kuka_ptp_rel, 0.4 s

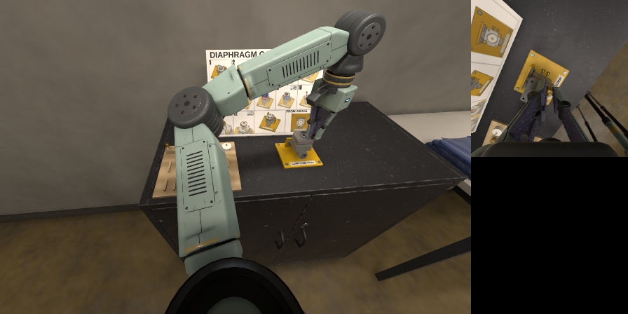R joints -18 106 68 92 72 110 157, 651 -248 110, 0 0 -100, -84 -54 0, 10. Torso joints 591. Camera 237 -1 423, 71 -1 -71, -2 -100 0

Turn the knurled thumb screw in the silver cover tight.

PTP_REL {A1 0.05, A2 0.04, A3 0.03, A4 -0.13, A5 -0.04, A6 0.06, A7 0.12}
GRIP(25.0)
